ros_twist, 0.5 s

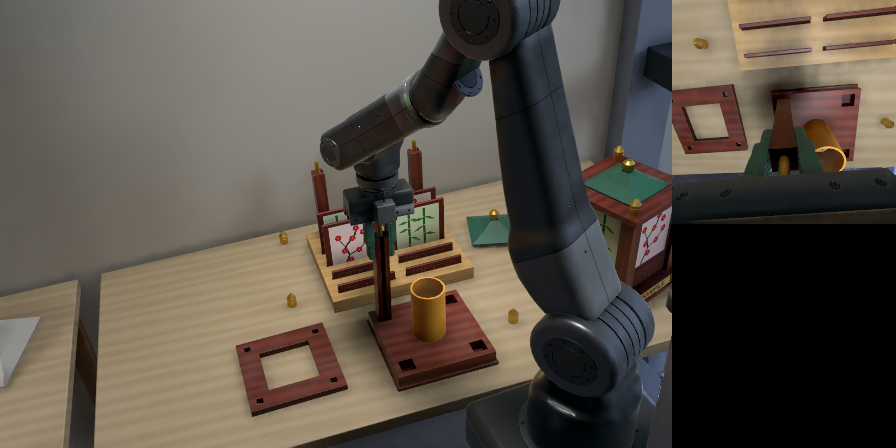R 443 149 177, -4 5 -100, -6 -100 -4, 24. Camera -479 452 899, 80 -20 -56, -31 -95 -10

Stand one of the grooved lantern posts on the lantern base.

twist: {linear: {x: -0.014, y: 0.013, z: -0.023}, angular: {x: -0.07, y: -0.06, z: 0.00}}
gripper: {position: 0.000}
